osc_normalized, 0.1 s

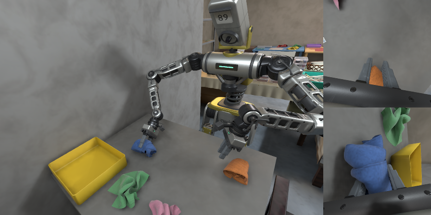R 537 -259 34, 79 13 -60, 60 5 80, 44. L 424 142 136, 22 -31 -93, -83 -56 0, 24. Base. Camera 943 330 637, -63 -63 -45, -68 73 -8

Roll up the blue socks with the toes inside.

[0.023, 0.004, 0.031, 0.001, 0.001, -0.007, -0.22, 0.000, 0.000, 0.000, 0.000, 0.000, 0.000, 0.56, 0.000, 0.000, 0.000]
